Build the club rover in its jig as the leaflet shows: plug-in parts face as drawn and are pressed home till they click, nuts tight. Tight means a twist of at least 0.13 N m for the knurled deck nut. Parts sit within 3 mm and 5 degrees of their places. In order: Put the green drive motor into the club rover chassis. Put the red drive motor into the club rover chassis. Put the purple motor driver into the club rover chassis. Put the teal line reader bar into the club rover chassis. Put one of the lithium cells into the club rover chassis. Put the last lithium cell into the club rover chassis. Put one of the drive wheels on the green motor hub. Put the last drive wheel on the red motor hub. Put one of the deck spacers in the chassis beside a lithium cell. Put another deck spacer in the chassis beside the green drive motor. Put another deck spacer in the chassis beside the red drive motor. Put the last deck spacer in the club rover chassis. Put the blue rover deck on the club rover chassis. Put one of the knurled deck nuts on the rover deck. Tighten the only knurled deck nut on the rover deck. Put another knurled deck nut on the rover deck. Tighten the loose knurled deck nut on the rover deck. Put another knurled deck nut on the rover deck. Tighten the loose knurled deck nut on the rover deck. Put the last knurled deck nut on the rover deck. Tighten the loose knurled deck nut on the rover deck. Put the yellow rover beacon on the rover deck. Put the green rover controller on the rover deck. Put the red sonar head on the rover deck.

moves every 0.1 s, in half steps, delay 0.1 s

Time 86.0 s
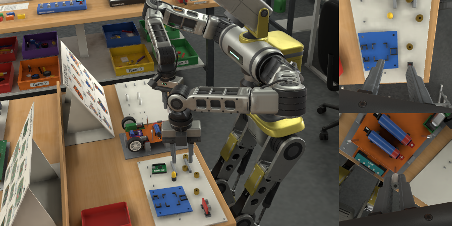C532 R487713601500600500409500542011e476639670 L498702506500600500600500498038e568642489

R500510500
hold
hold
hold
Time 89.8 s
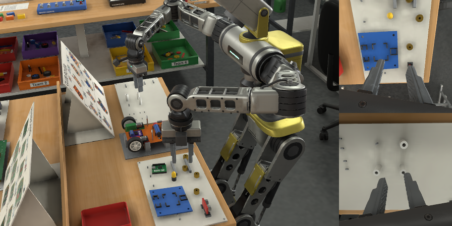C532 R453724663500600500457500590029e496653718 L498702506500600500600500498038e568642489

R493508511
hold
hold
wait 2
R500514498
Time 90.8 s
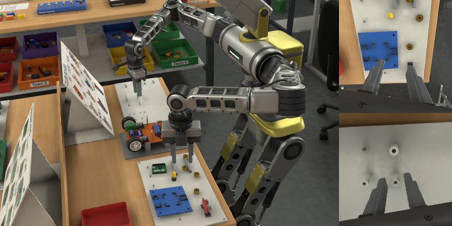C532 R452731665500600500459500591029e496655719 L498702506500600500600500498038e568642489

hold
hold
R500500500500500500471
hold
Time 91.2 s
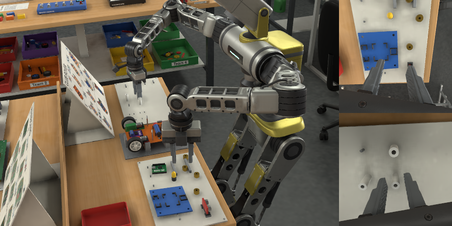C532 R452733665500600500459500591028e495656718 L498702506500600500600500498038e568642489

hold
hold
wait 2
R500484500
R501466494
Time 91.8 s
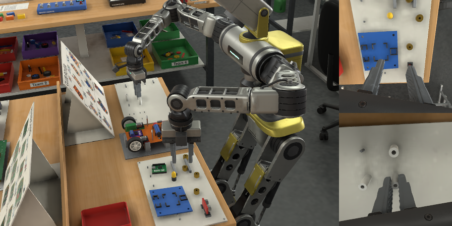C532 R452733665500600500459500591011e495656718 L498702506500600500600500498038e568642489

R508448465500504500500e491478488
R513444433500508500500e475466467
R517450409502510500500
R521460398500512500500
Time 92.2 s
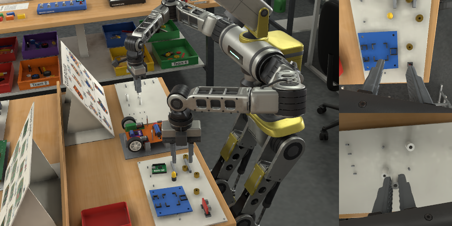C532 R454722655500600500463500593011e493652716 L498702506500600500600500498038e568642489

R523466392500512500500
R523472390500512500500
R521476390498512500500e460470415
R521478392498514500500
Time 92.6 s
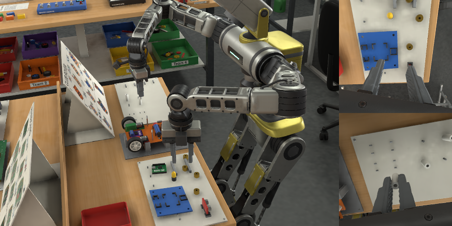C532 R458716635500600501470499595011e483645701 L498702506500600500600500498038e568642489

R522480394498512500500
R522482396500512500500
R519486400500512500500
R519490408500510500500
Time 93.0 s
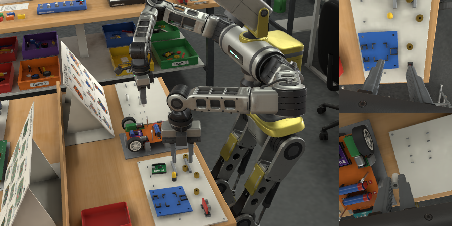C532 R463711610500600501480499598011e477641681 L498702506500600500600500498038e568642489

R516500430498508500500
R509506453498506501500
R503508476
hold
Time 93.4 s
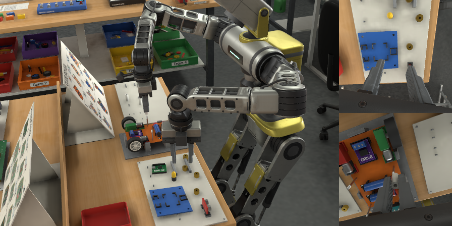C532 R466711596500600500486500599011e475640667 L498702506500600500600500498038e568642489

hold
hold
hold
R500502500
R502504500
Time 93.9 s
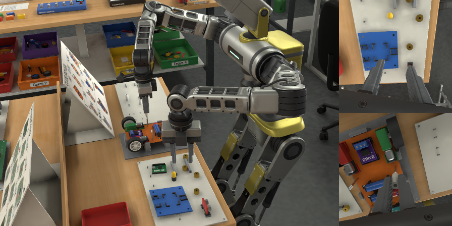C532 R466711596500600500485500599011e475641666 L498702506500600500600500498038e568642489

R502508500
R500510500
R500510500
R500510500
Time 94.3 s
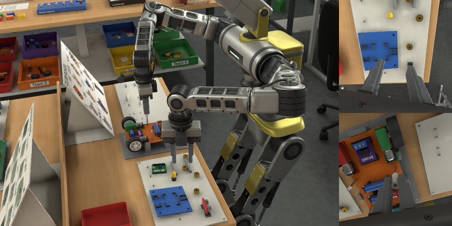C532 R466713596500600500485500599011e475641666 L498702506500600500600500498038e568642489

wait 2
R500500500
hold
R500502500
R500514500e501500496
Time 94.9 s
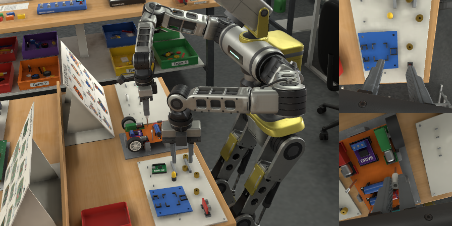C532 R466714596500600500485500599011e474642665 L498702506500600500600500498038e568642489

R500526500
R500534500
R500538500
R500532500
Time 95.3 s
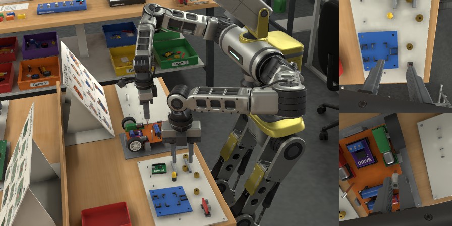C532 R466719596500600500486500599011e474643665 L498702506500600500600500498038e568642489

R500520500
R500512500
R500508500
hold
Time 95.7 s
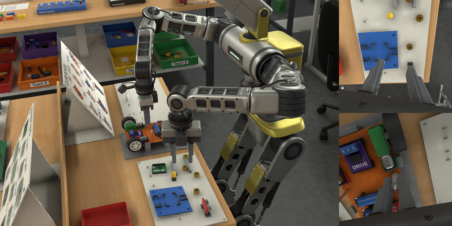C532 R466724596500600500485500599011e474646664 L498702506500600500600500498038e568642489

hold
R500502500500500500512
hold
R500498500
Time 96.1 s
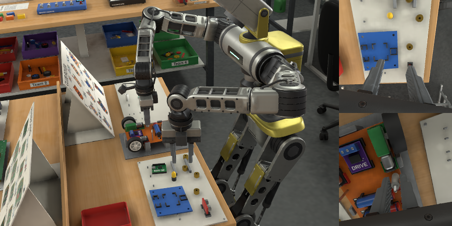C532 R466724596500600500485500599023e473646664 L498702506500600500600500498038e568642489

R500484500
R500466502
R498448510
R495442523500498500500
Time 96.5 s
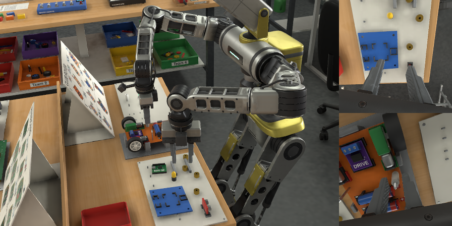C532 R466721596500600500486500599023e474645665 L498702506500600500600500498038e568642489

R489458555500496500500
R484484587500496498500
R480506604500496498500
R478514604500494500506e520508591
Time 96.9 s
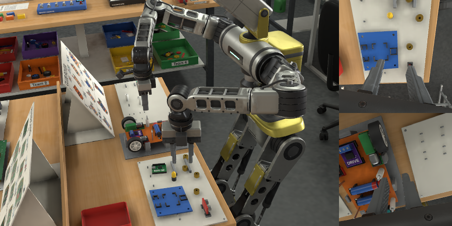C532 R464713604499600500484500599023e476641676 L498702506500600500600500498038e568642489

R479520602502494500500e525508586
R481522600502496500500
R481526598500496500500
R482526594500496500500
